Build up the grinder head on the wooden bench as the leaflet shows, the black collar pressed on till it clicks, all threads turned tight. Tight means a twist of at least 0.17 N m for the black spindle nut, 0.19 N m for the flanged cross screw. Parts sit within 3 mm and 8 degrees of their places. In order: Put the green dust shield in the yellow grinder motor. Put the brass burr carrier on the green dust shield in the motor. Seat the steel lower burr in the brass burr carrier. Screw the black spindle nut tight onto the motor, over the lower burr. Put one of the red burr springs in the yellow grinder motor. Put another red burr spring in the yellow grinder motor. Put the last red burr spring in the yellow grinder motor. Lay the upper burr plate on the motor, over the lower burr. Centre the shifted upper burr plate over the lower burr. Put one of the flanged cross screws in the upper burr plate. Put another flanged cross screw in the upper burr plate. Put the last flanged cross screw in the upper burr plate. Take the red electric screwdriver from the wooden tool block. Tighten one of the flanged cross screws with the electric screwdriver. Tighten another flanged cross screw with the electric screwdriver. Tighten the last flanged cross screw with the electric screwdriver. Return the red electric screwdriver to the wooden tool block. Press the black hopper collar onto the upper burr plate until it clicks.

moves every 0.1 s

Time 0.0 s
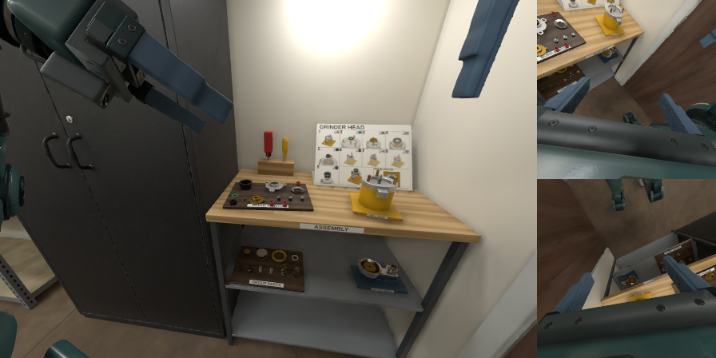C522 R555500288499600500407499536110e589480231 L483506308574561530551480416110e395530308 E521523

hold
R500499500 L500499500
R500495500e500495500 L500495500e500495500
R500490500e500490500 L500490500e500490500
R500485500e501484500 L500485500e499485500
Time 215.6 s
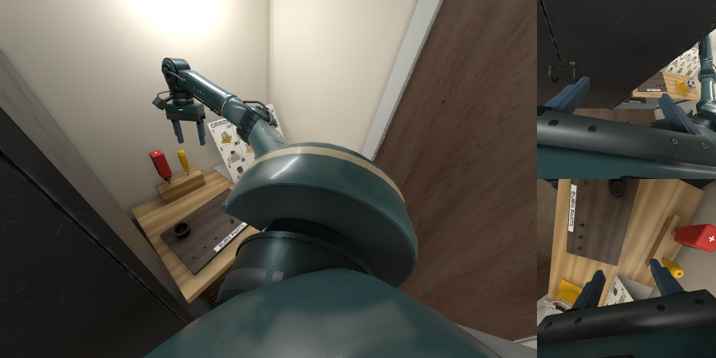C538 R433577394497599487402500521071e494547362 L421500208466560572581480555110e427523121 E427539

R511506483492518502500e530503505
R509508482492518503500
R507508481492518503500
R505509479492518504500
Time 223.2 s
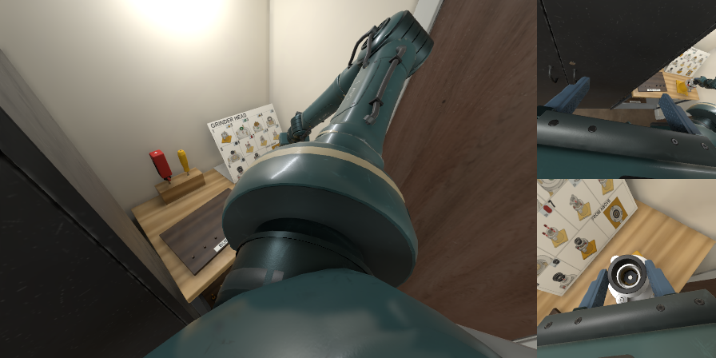C538 R523601427493576565599500510057e552508343 L422500208466561572581480555110e427523121 E427539

hold
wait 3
R500501500
R500503500
R500506500
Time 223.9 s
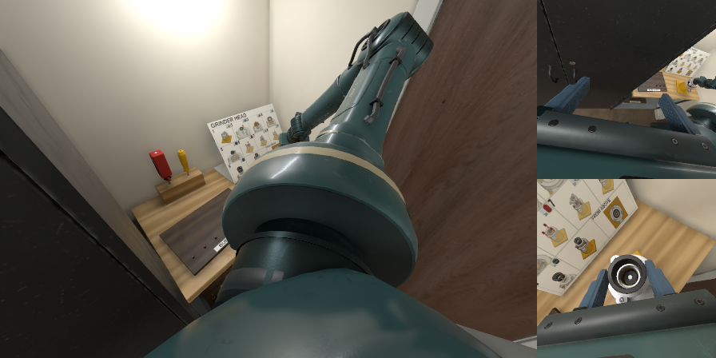C538 R523602427493576565599500511057e552508343 L422500208466561572581480555110e427523121 E427539

R500506500
R500506500
R500506500
R500506500
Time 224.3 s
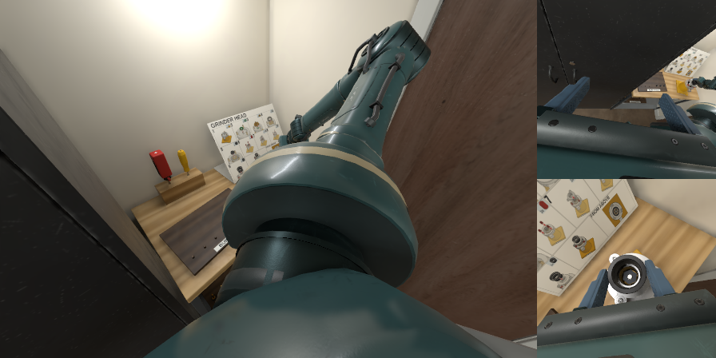C538 R523604427493575565599500511057e553510344 L422500208466561572581480555110e427523121 E427539

R500506500
R500506500
R500506499
R500504499
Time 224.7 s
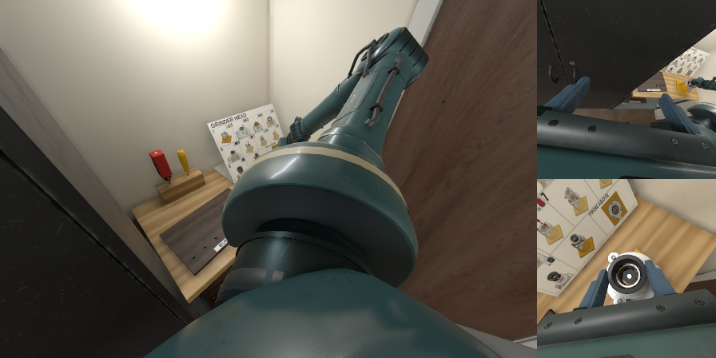C538 R523606427493575565599500510057e554512345 L422500208466560572581480555110e427523121 E427539

R500500500
hold
hold
hold
hold
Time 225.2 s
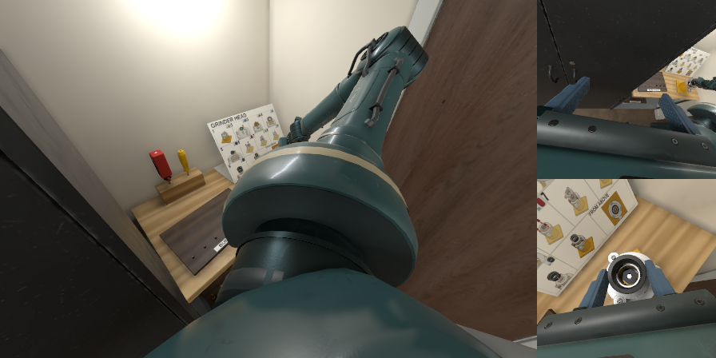C538 R522606427493576565599500511057e553512345 L422500208466561572581480555110e427523121 E427539

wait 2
R501503499
R501505499
R501506500
R500507500
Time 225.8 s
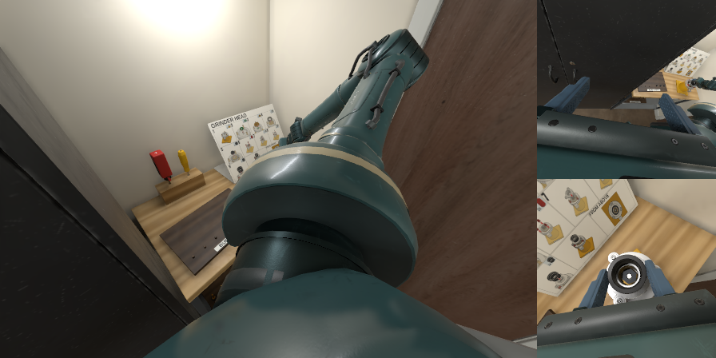C538 R523606427493575566599500511057e554513345 L422500208466560572581480555110e427523122 E427539

hold
R500507500
R500508500
hold
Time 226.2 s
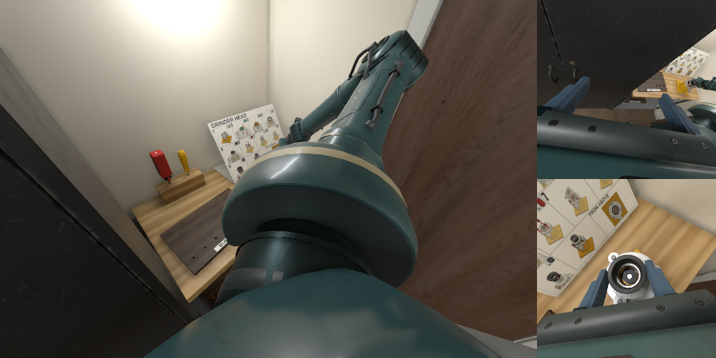C538 R523606427493575566599500511057e554513345 L422500208466560572581480555110e427523121 E427539

R501507499
hold
hold
R500501500499500500500
R501500499
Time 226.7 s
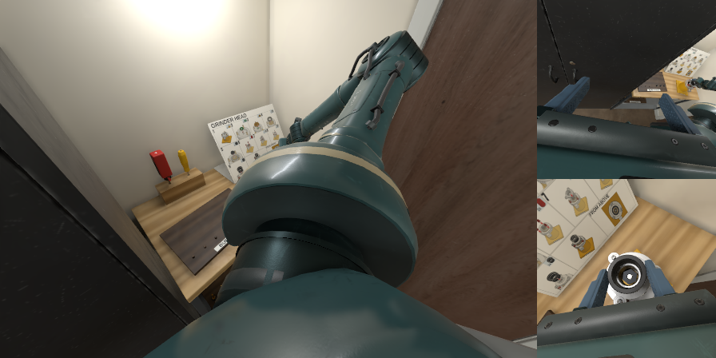C538 R522606427493575566599500511057e554513345 L422500208466560572581480555110e427523121 E427539

hold
hold
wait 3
R501498499
R501497499
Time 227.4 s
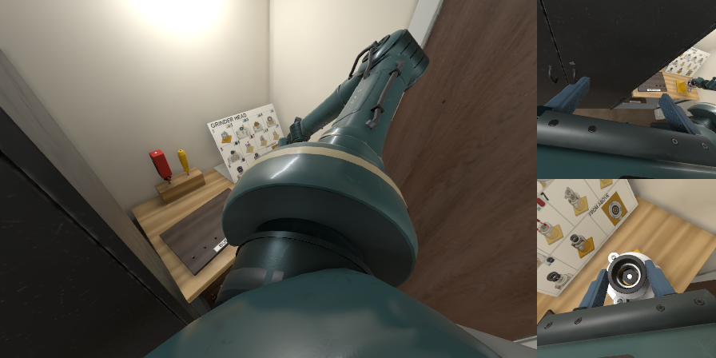C538 R522606427493575566599500511057e554513344 L422500208466561572581480555110e427523121 E427539

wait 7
R500499499
hold
hold
hold
R500500500
hold
hold
hold
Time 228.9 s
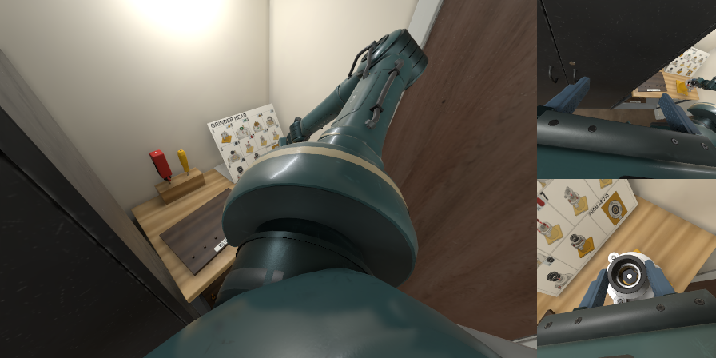C538 R522606427493575565599500511057e554513345 L422500208466561572581480555110e427523121 E427539

R500500500500500500511
hold
hold
hold
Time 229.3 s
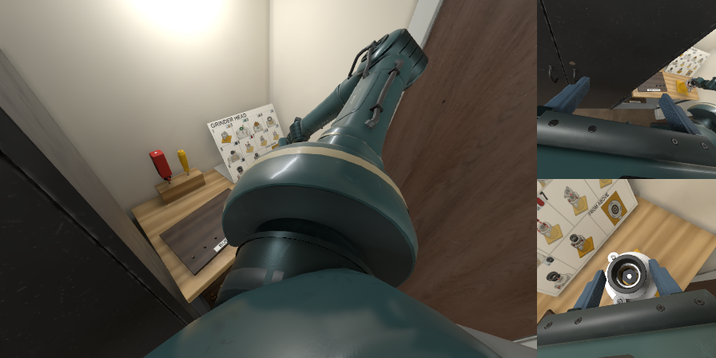C538 R522606427493575565599500511068e554513345 L422500208466561572581480555110e427523121 E427539

R500497500
R501487498
R501476495
R501468488
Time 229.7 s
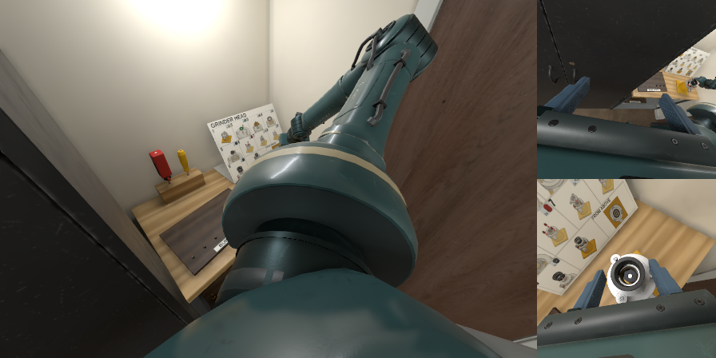C538 R523600426493575565599500510068e553509343 L422500208466561572581480555110e427523121 E427539

R502466481500500500512
R503469477e499468476
R502475477e498473478
R501482482e499481482
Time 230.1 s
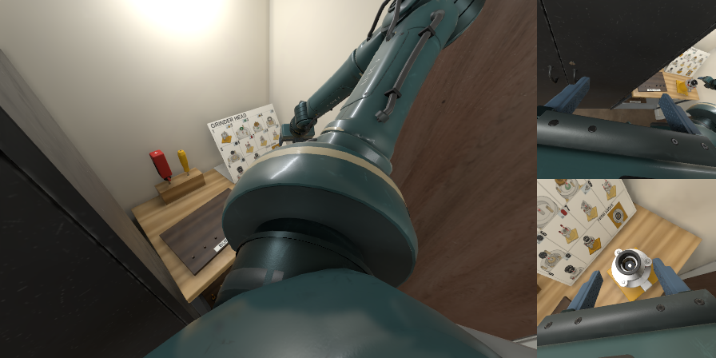C538 R523588417493575566599500510080e554496333 L422500208466561572581480555110e427523121 E427539

R501488488e500488488
Re499494494
R500499498
hold
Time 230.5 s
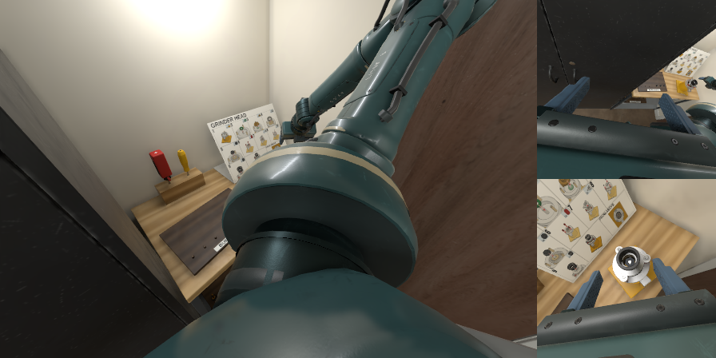C538 R523585414493575565599500510080e554493330 L422500208466561572581480555110e427523121 E427539

hold
hold
hold
hold
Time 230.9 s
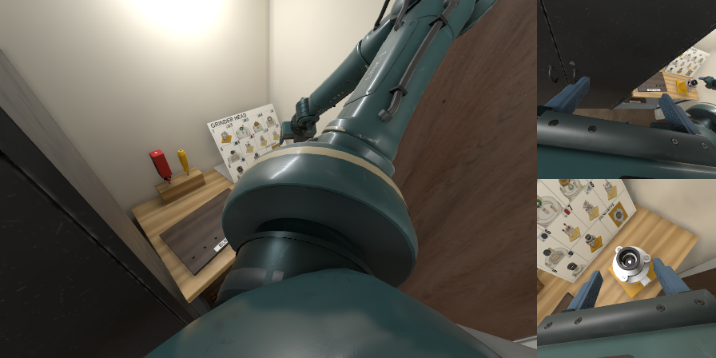C538 R523585414493575565599500510080e554493330 L422500208466561572581480555110e427523121 E427539

hold
hold
hold
hold
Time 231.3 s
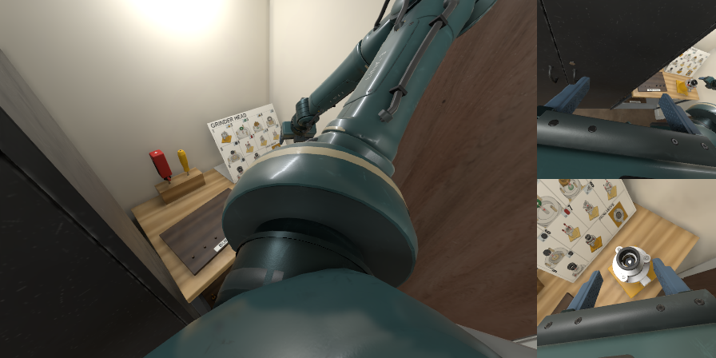C538 R524585414493575565599500510080e554493330 L422500208466561572581480555110e427523121 E427539

done
